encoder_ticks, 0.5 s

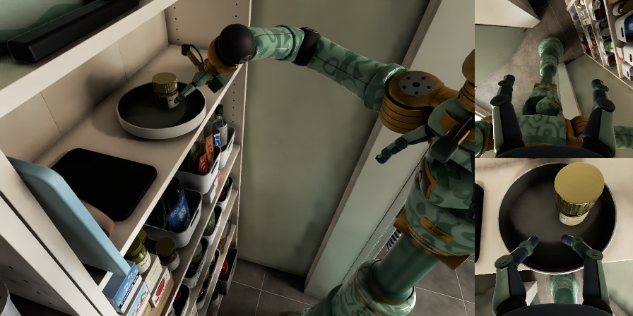R joints 69 94 -51 108 -123 90 -21, 332 -501 1518, 38 -56 -74, -85 -52 -4, 26, tips 0 -23 96, 0 13 97. L joints 138 11 -98 83 -44 97 -18, 301 -39 1633, 0 0 -100, 0 -100 0, 83, tips 0 50 96, 0 -49 97. Torso joints 789. Camera 590 -6 1859, -47 -55 -69, -78 62 3
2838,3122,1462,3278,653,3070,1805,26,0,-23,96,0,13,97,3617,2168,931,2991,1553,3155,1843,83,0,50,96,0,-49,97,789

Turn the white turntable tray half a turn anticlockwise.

2854,2984,1488,3126,665,3072,1782,0,0,-9,95,0,4,95,3615,2172,930,3007,1551,3145,1851,83,0,50,96,0,-49,97,794
